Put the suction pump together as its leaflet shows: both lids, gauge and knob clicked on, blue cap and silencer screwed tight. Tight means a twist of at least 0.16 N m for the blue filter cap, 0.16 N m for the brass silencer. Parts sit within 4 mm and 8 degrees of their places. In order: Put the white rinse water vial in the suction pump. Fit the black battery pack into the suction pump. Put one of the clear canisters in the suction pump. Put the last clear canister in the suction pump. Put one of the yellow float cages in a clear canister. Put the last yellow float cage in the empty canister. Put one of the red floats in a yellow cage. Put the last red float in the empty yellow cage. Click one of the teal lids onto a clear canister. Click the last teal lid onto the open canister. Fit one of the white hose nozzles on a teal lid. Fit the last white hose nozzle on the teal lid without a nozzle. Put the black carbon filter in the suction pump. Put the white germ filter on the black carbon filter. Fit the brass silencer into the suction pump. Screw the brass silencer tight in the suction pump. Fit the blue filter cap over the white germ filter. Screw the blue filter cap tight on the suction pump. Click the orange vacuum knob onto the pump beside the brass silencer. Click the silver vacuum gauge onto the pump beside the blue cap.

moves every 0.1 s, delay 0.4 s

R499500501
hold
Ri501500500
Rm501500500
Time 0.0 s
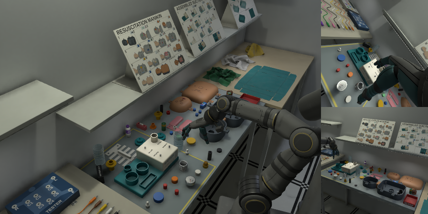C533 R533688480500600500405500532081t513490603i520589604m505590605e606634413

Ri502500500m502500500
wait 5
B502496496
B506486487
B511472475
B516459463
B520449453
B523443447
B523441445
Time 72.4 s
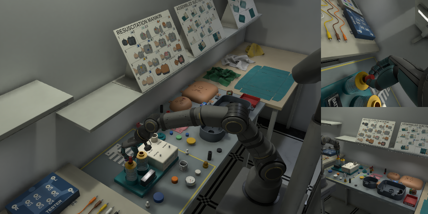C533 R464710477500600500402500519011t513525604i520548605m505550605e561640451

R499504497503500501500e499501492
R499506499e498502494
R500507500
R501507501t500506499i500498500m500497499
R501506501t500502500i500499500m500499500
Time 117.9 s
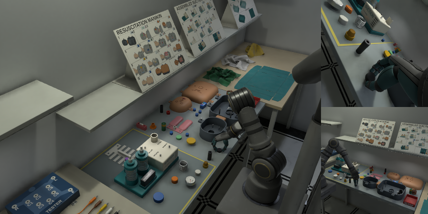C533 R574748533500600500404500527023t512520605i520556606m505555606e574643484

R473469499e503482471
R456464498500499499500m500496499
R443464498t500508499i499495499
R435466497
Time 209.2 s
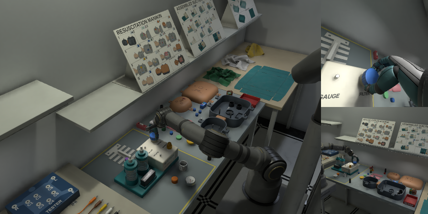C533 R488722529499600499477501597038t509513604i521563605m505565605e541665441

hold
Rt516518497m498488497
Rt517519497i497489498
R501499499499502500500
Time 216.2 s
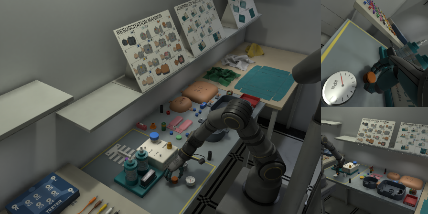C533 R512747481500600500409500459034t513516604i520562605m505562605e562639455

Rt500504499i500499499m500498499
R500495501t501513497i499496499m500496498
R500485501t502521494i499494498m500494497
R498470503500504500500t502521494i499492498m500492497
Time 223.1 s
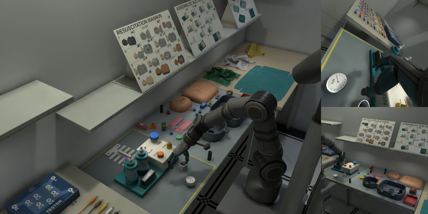C533 R521731483500600500408500460060t512503605i520575605m506576606e582630455

R504504498500499500500
hold
hold
hold
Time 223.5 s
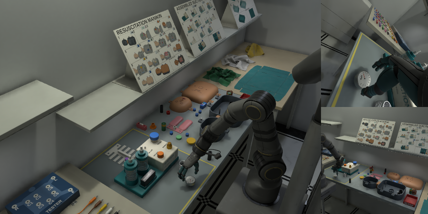C533 R530739477500600500413500451060t512503605i520575605m506576606e581630455

R500504501
R499508501
R499512501
R499513501t500502500i500497500m500498500
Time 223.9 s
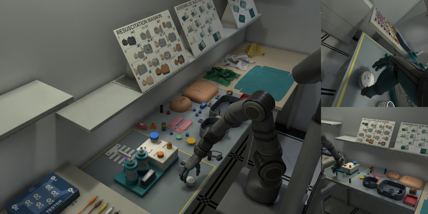C533 R530740477500600500413500451060t512503605i520575605m506576606e580630455

R500511501t500505500i500495500m500495500
R500508501e488505498
R500505500t500504500i500495500m500495500
R500502500t500504500i500495500m500495500
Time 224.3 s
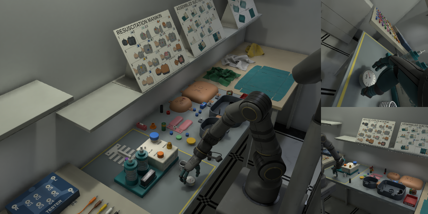C533 R530743477500600500413500451058t512504605i520574605m506575606e577632456

Rt500504500i500495500m500495500
Rt500504500i500495500m500494500
Rt500499500i500495500m500494499
Rt500504500i499498500m500498499
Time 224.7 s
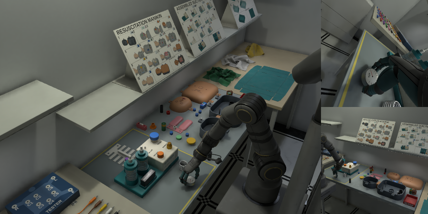C533 R530745477500600500413500451048t513508605i520569605m506569606e574633455

R500495501t501513498i499496499m499496498
R499487502t502522497i499493499m499493498
R493474505t502522496i499491498m500491497
R485460512t501522496i499489498m500489497
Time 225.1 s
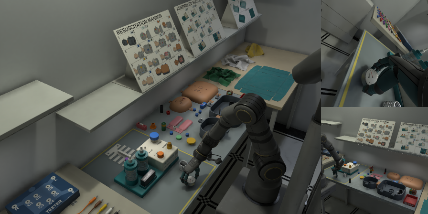C533 R530745477500600500413500451044t512508605i520565605m506565605e574633455

R474452519i499488498
R466449526500499500500
R459452531
R454457534
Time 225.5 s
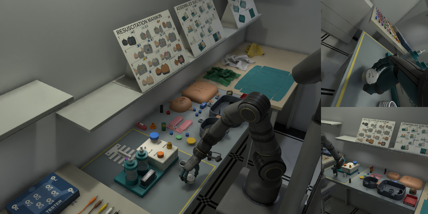C533 R528739478500600500413500451041t513512604i520565605m505566605e579631455

R451463536
R449468537500499500500e456519505
R447474539e452525509
R445479540e451531515
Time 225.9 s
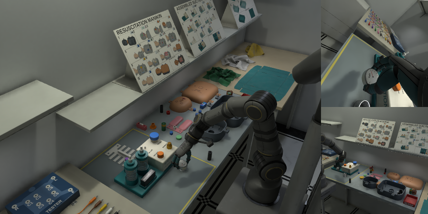C533 R517723487500600500413500450041t512511604i520565605m505565605e580631455

R443485541500499501500e453537523
R443492541e456544530
R446502539500499501500
R452512534
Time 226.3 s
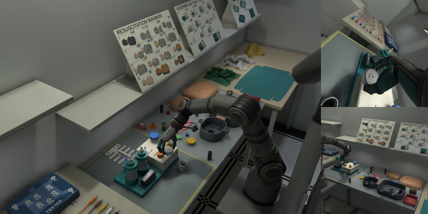C533 R500714499501600500414501449041t512511604i520565605m505565605e565638457

R465518526500499501500
R479520516
R490516508
hold
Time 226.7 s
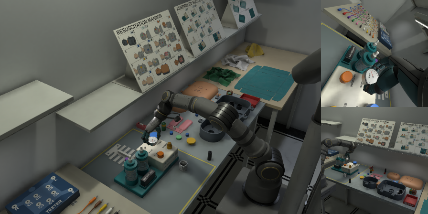C533 R483713511501600500414501448041t512511604i520565605m505565605e552652467

R499504501
hold
hold
hold
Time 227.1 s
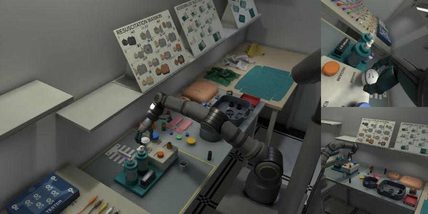C533 R478719515501600500415500448041t512511604i520565605m505565605e548660473

R500500499499502499500t502525494i498488498m500488497
R500501498498504498500t503530492i498485497m500485496
R500502498498504498500t503531492
R500503499m499485496
R500504500
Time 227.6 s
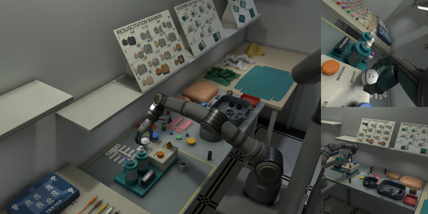C533 R477719515500600500415500448041t512512604i520565605m505565605e548660473

R500505501
R500509501
R500513501
R501515500
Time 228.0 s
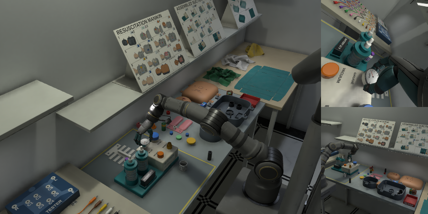C533 R477720514502600498413501451040t512512605i520565605m505565605e548660472

R501515500
R501513500
R500515501
R500516501
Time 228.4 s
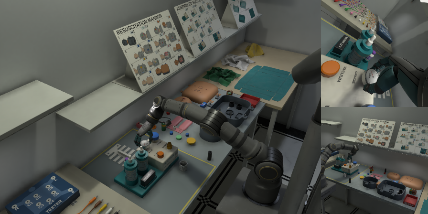C533 R477724514502600498413501451040t513512605i520565605m505565605e548661473

R500514501
R500508501
R500501501
R500497501
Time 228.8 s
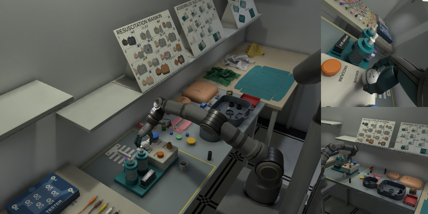C533 R477724514501600498413500451040t513512604i520564605m505565605e548661473

R500495501
R500495501
hold
hold
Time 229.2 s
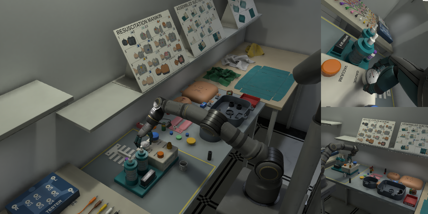C533 R477724514502600498413501451040t513512605i520564605m505565605e548661473

hold
R501498501t501516497i499492499m500492498
R501499501t499500500i499500500m500499500
R501500501t500499500i500501500m500501500
Rt500499500i500502500m500502500
Rt500499500i500502500m500502500
Rt500498500i500502500m500502500
Rt500493500i500508500m500508500
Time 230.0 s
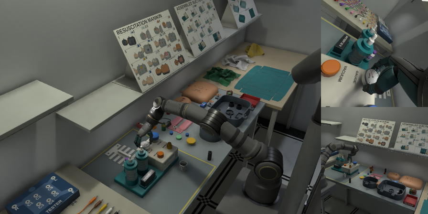C533 R477724514502600498413501451044t513509605i520566605m505566605e548661473

R500500500i500509500m500508500
Ri500506500
hold
R500496500t500495500i500505500m500505500
R501489500t500493500i500508500m500508500
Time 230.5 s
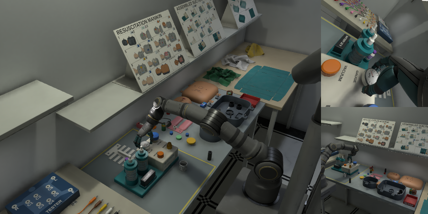C533 R477724514502600498413501451057t513504605i520574605m505574605e548661473

R505479498e503491494
R512470494i500503500e507481488
R524464488m500501500
R537462481
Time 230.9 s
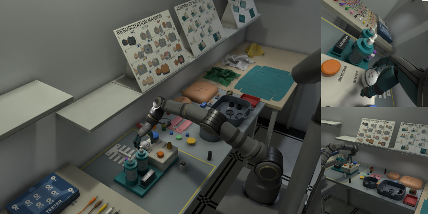C533 R477723514502600498413501451069t513498605i520580606m505580605e548661473

R547463475
R553465472
R554468472
R552471474
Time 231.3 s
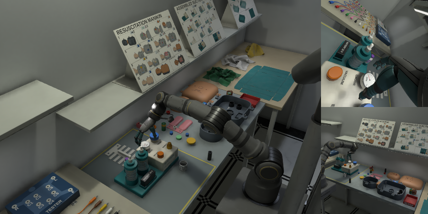C533 R483713511502600498413501451075t513495605i520583606m505583605e552652468

R544478478e544472482
R533485483
R522492489
hold
